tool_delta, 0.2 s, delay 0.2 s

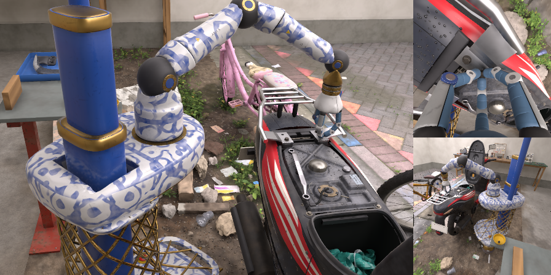R 412 651 1217, -1 100 0, 42 0 -91, 7, tips 0 -12 145, 11 5 145, -10 5 146. Base. Camera 705, 1 49 87, 100 -3 0

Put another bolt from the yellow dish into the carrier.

R500499498499501611493t500509495i491494496m511493494 B500500500
